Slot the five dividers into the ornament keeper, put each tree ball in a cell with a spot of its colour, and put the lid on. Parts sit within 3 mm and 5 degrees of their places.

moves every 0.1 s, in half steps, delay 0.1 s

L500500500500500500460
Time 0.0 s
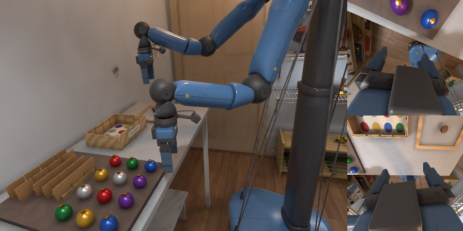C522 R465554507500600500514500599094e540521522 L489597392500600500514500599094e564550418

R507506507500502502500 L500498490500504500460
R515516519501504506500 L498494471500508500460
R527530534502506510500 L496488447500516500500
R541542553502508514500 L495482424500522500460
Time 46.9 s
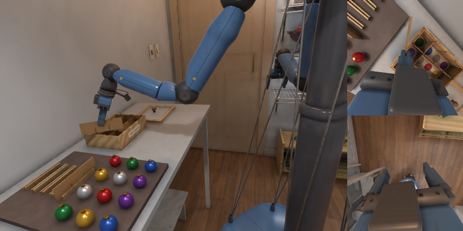C522 R659601586503594534600500491094e650569490 L412587466461592495489500599002e509556449

L517500573500536500500
L517498573500536498500
L519498574500536498500
L517500571500534500500
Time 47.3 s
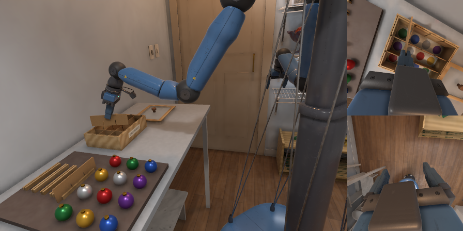C522 R659601586503594534600500491094e650569490 L416587483462592506517500599002e510556453

L515502563500530500500
L511506546502522500500
L508512526502512500500
L504510511500506500500
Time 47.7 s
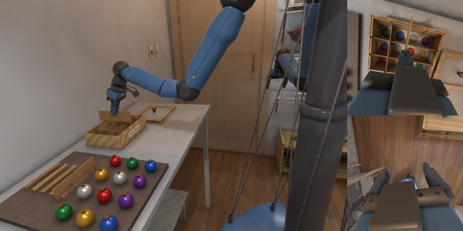C522 R659602587503594534600500491094e650569490 L418588493463592512532500595002e510556455

hold
hold
hold
L499506496
L499514494
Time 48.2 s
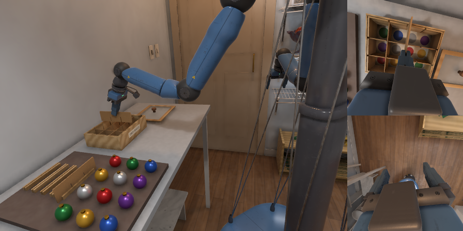C522 R659602586503594534600500491094e650569490 L418589493463592513534500594002e511556455

L499518496502500500500
L498516498
L500516498
L500514500
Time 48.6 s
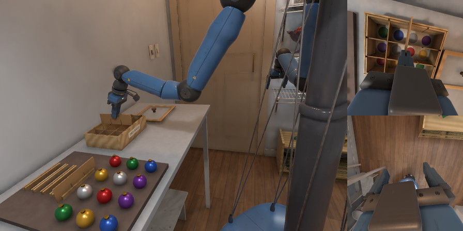C522 R659601586503594534600500491094e650569490 L418593493463592514534500594002e512557455

hold
hold
hold
L502512498
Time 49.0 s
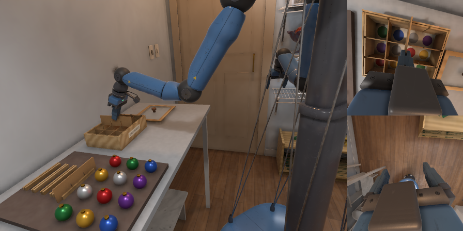C522 R659602586503594534600500491094e650569490 L418595493463592514534500594002e512557455

L502526498
L500534500
L500536500
L500536500
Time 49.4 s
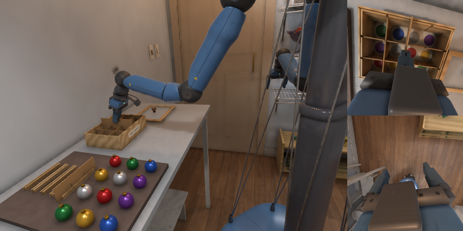C522 R659602586503594534600500491094e650569490 L418601493463592514534500594002e513557454

L500530500
L500520500
L500514500500500500520
L500506500
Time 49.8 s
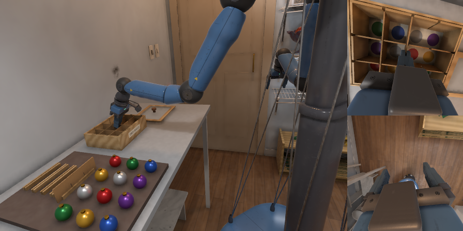C522 R659602586503594534600500491094e650569490 L418607493463592513534500594002e513558454

hold
hold
hold
hold
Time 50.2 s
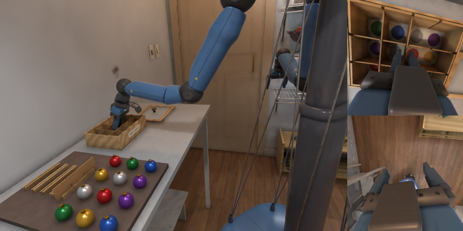C522 R659602586503594534600500491094e650569490 L418607493463592514534500594022e513558454

hold
hold
hold
L500482500
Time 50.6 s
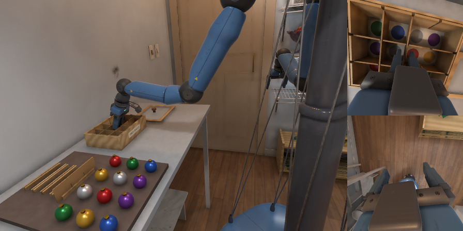C522 R659602586503594534600500491094e650569490 L418607493463592514534500594022e513558454

L500460498
L498438486500506500500
L496430471498514498512
L493452450497522493500
